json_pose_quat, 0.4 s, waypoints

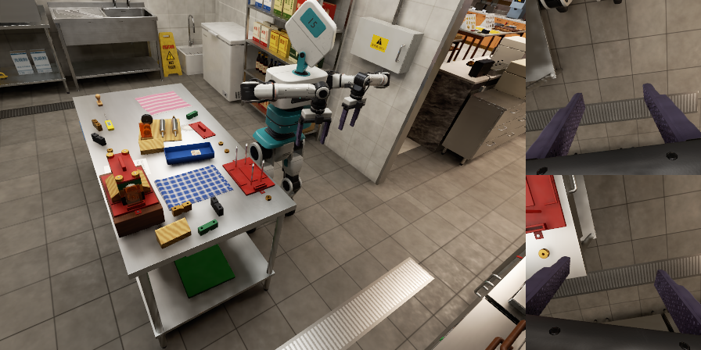R 432 -195 280, 1 2 -100, 32 95 2, 116. L 372 125 263, 0 0 -100, -1 100 0, 80. Base. Camera 1237 -1081 1005, -61 48 -63, 54 83 10
{"right": {"position": [0.432, -0.195, 0.280], "rotation": [0.002, 0.162, 0.987, 0.009], "gripper": 0.116}, "left": {"position": [0.372, 0.125, 0.263], "rotation": [0.002, 0.004, -1.000, 0.001], "gripper": 0.080}, "base": [0.000, 0.000, 0.000]}

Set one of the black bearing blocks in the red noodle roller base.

{"right": {"position": [0.457, -0.339, 0.266], "rotation": [0.009, 0.318, 0.948, 0.008]}}
